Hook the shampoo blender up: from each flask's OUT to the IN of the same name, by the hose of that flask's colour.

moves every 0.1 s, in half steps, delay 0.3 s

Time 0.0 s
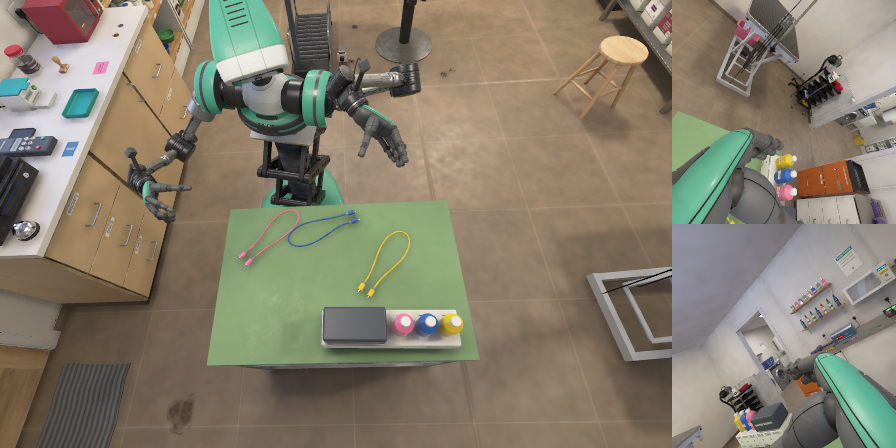C563 R372696374599511489494464407096t515488623i521606624m504606625r487607622l472604602e323749470 L522654377501521402408462491096t515512623i521394624m504394625r487393622l472396602e547679471

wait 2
Ri501500500r500489501l500498501
Ri502500500m501500500r500458494l502476507
Rm502500500r502436467l506446496
Rm502500500r503448447l507438468
Ri501500500r502475456l504461454
Rr501496478l501488464
Rl500500483
Rr500500495l501500494
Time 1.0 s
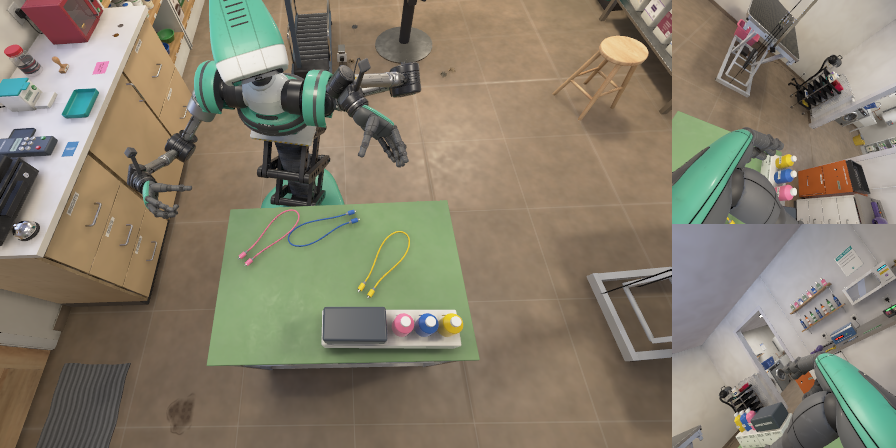C563 R372696374599512489494464407096t515488623i523606624m506606625r489543592l477551599e323749470 L522654377501521402408462491096t515512623i521394624m504394625r487393622l472396602e547679471

R500498500
R500494500502500498500r500500498
R502488500503500492500r500501499
R504482501506498487500
R506474501510498481500e494494499
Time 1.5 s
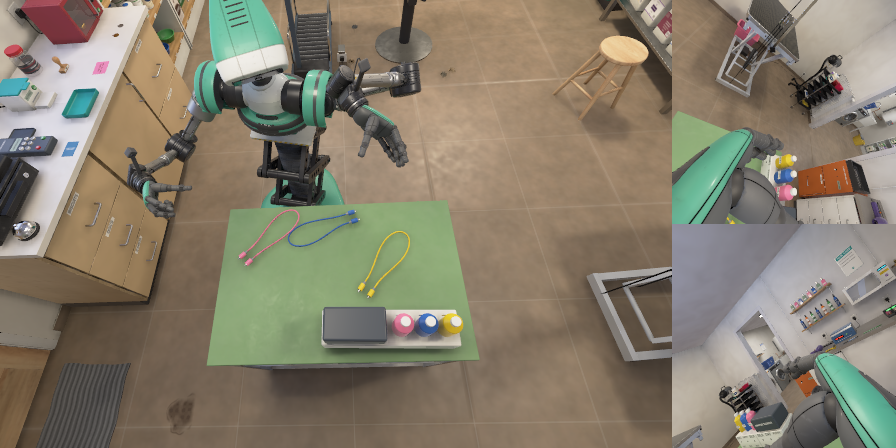C563 R372696374599511489494464407096t515488623i524605624m506606625r490540568l479539560e323749470 L522654377501521402408462491096t515512623i521394624m504394625r487393622l472396602e547679471

R506466501513496476500r500500499e492490499
R504460501514496470500e492490499
R502454502518494465500e494490499
R504450501521492459500e494490497
R502442502522490455500e492488497
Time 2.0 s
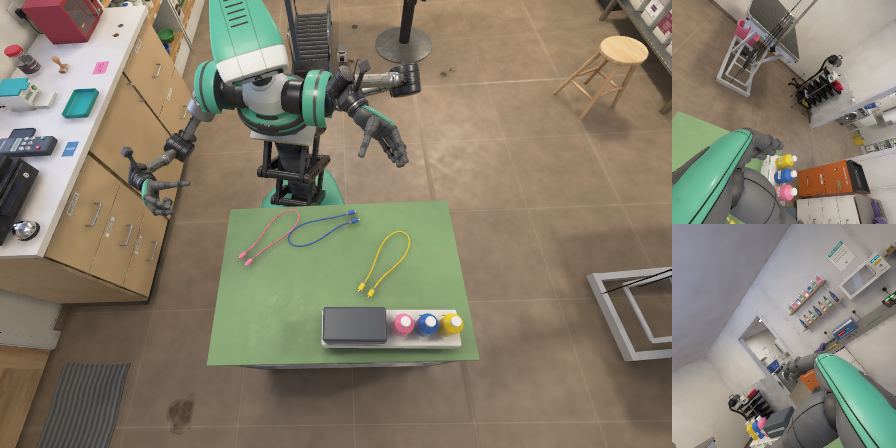C563 R374690374600499491491471405096t515488623i524605624m506606625r490540567l479539560e322748470 L522654377501521402408462491096t515512623i521394624m504394625r487393622l472396602e547679471

R500442502526488450500e492488497
R496440503529486446500e490486497
R494440501532484441500e490484497
R490440499534480435500e490484497
R483442496537476430500e489482495
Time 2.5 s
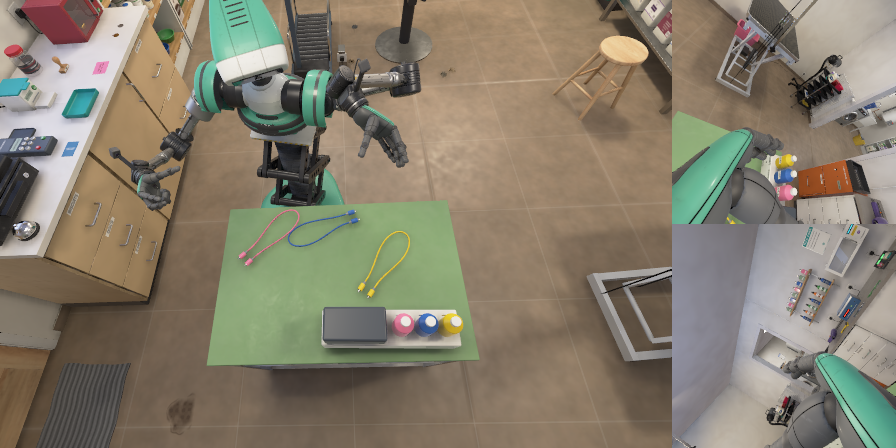C563 R374676374593465495492493401096t515488623i524605624m506606625r490540566l479539560e320745469 L522654377501521402408462491096t515512623i521394624m504394625r487393622l472396602e547679471

R481450494539472428500
R477456493540470424500
R474464489542468422500
R472472488543466417500 L500498502
R472484484543464416500
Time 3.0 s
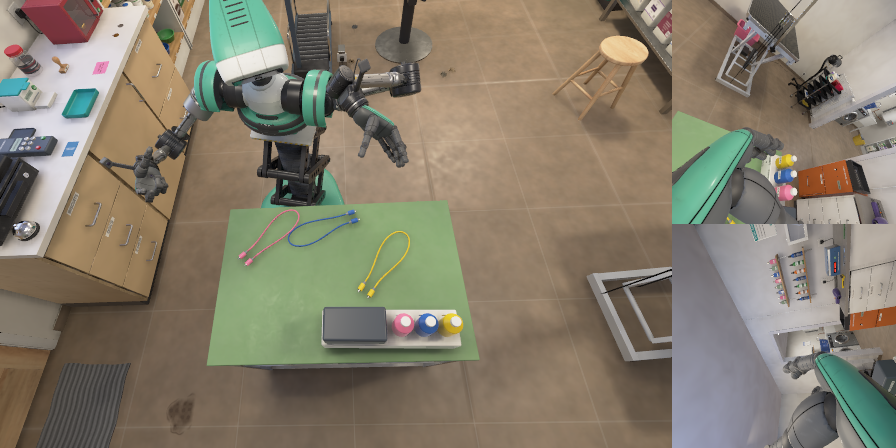C563 R369659373560421491516523404096t515488623i524605624m506606625r490540566l479539560e317741468 L522654377501521402408462491096t515512623i521394624m504394625r487393622l472396602e547679471

R471496482543462412500e490480499
R471510478542462410500e488478500
R471518480540464406500e484474502
R473532477540464404500e486476502
R475540481537466402500e486474504
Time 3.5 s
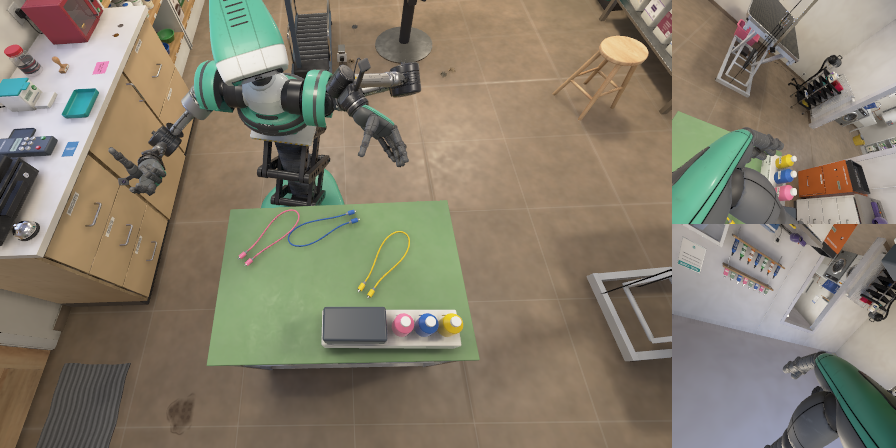C563 R361653369506405469558528424096t515488623i524605624m506606625r490540566l479539560e314735468 L522654377501521402408462491096t515512623i521394624m504394625r487393622l472396602e547679471

R478550483537470402500e486476504
R480556489535474400500e487476506
R483564492531478401500e489476506
R486566498527484402500e489476506
R486570502525490402500e489478506
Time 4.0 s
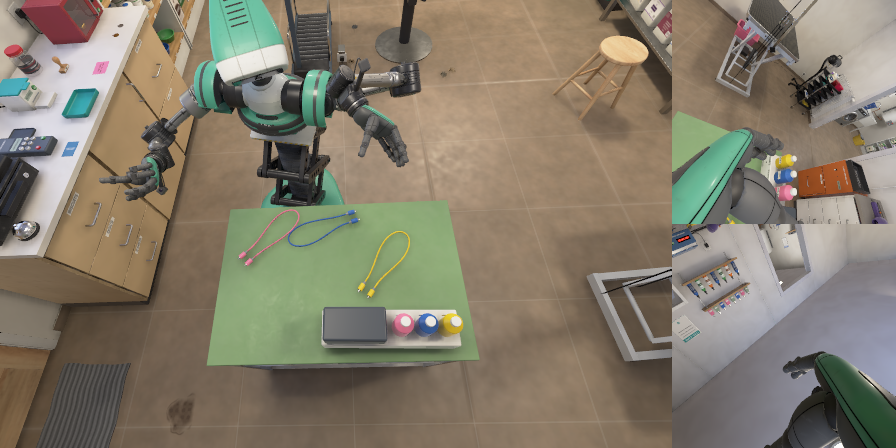C563 R351663362450449431586480452096t515488623i524605624m506606625r490540566l479539560e310729469 L522654377501521402408462491096t515512623i521394624m504394625r487393622l472396602e547679471

R487570506523496404500e491478505
R487570512520502407500e491478505
R488568518516508411500e491478507
R487566520513514416500e491480507
R485560524510518422500e493480507
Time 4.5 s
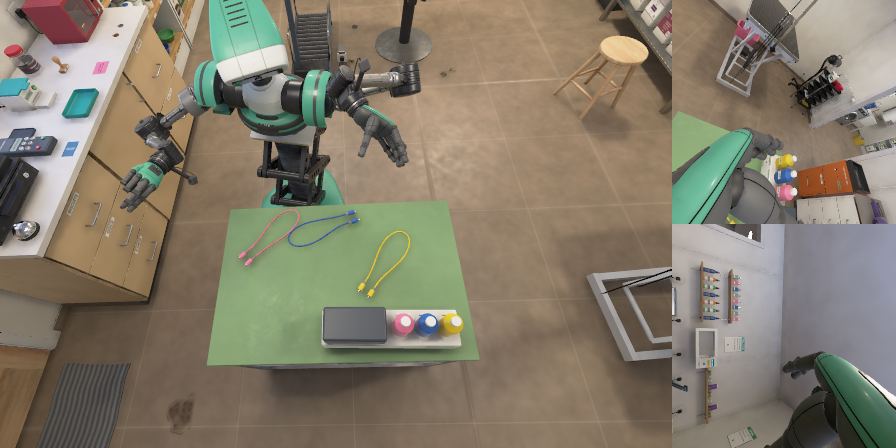C563 R347683361444517419550429451096t515488623i524605624m506606625r490540566l479539560e307724470 L522654377501521402408462491096t515512623i521394624m504394625r487393622l472396602e547679471

R484562528508522426500e493484507
R484556530507524430500e493484507
R482550531504526437500e493486507
R482544533503528445500e495486505
R480542533502530451500e497488504
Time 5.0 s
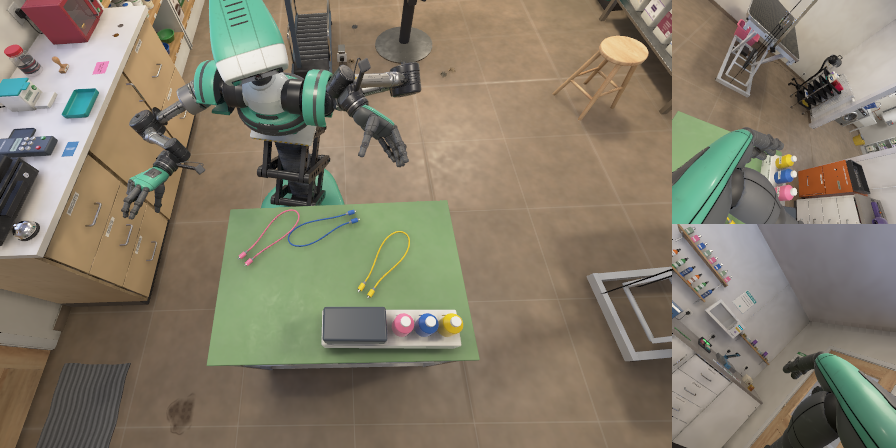C563 R344702367464560428485421441096t515488623i524605624m506606625r490540566l479539560e305719473 L522654377501521402408462491096t515512623i521394624m504394625r487393622l472396602e547679471

R482536533500530456500e497488504
R482532531499530462500e497488504
R484528530498528468500e497490504
R483522526499524474500e497492504
R487520524499522478500e498494502
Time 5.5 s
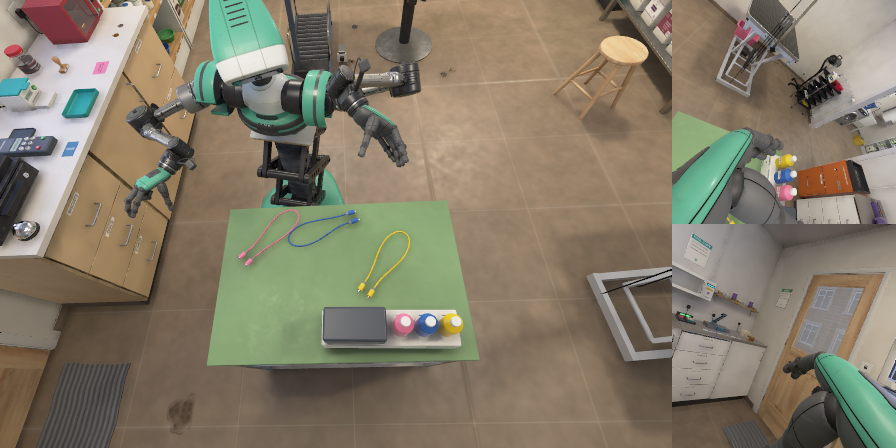C563 R340714376481574436437440450096t515488623i524605624m506606625r490540566l479539560e303715475 L522654377501521402408462491096t515512623i521394624m504394625r487393622l472396602e547679471

R489516520500518482500e498496502
R490510517498516488500e498496502
R492510513499512492500e498498502
R495504509499508494500
hold
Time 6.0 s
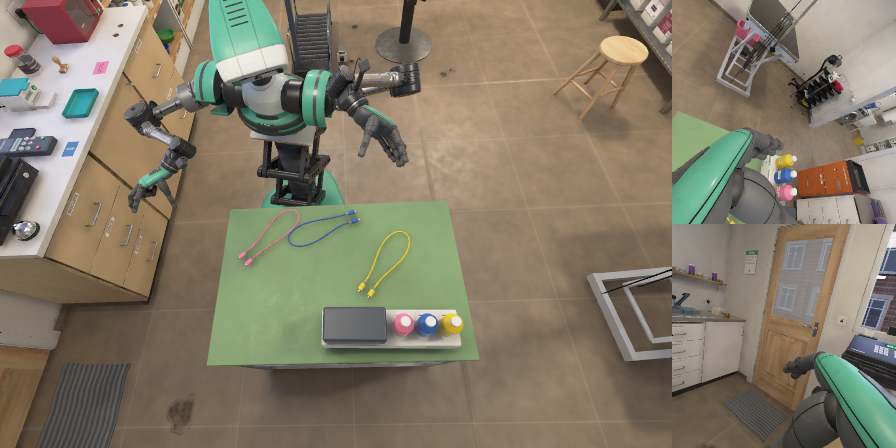C563 R336720382485577438416457467096t515488623i524605624m506606625r490540566l479539560e302713476 L522654377501521402408462491096t515512623i521394624m504394625r487393622l472396602e547679471

hold
hold
hold
Li501500500r500511501l500502501
Li502500500m501500500r500542494l502524507
Lm502500500r502564467l506554496
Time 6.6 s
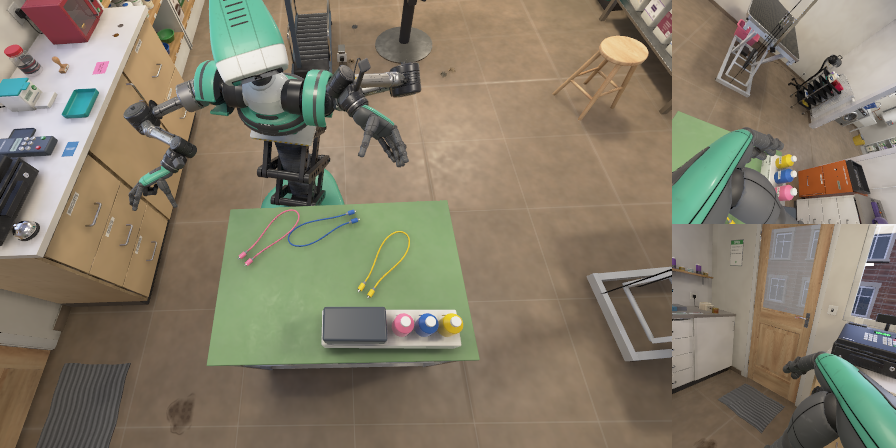C563 R335722384485577438412461473096t515488623i524605624m506606625r490540566l479539560e302713476 L522654377501521402408462491096t515512623i521394624m504394625r487393622l472396602e547679471

Li502500500r503553448l507562468
Lr502524454l504539454
Lr501504475l502513462
Ll500499483
Lr500500497
